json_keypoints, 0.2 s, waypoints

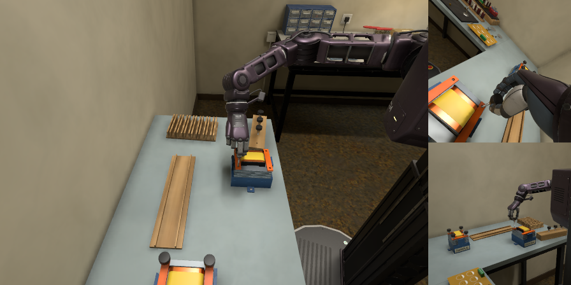R 489 119 163, -1 -2 -100, -38 93 -1, 18, tips 13 22 104, 20 53 105, 5 54 105, -9 36 47, -18 35 43. Base. Camera 382 652 662, 25 -71 -66, -94 -34 1
{"arm": {"points": [489.4, 121.3, 282.7, 495.8, 101.5, 163.0, 481.3, 137.1, 162.5], "thumb": [12.7, 22.5, 104.5], "index": [19.8, 53.0, 105.1], "middle": [5.4, 54.2, 105.0], "ring": [-8.9, 36.0, 46.8], "little": [-18.4, 35.0, 43.0]}, "base": [0.0, 0.0, 0.000]}

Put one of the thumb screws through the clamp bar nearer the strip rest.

{"arm": {"points": [489.1, 120.2, 279.1, 493.0, 107.9, 159.2, 484.2, 129.6, 159.0], "thumb": [12.8, 32.0, 102.3], "index": [19.1, 48.8, 104.0], "middle": [5.2, 49.0, 103.0], "ring": [-8.6, 35.8, 46.7], "little": [-18.1, 35.0, 43.2]}, "base": [0.1, 0.0, 0.000]}
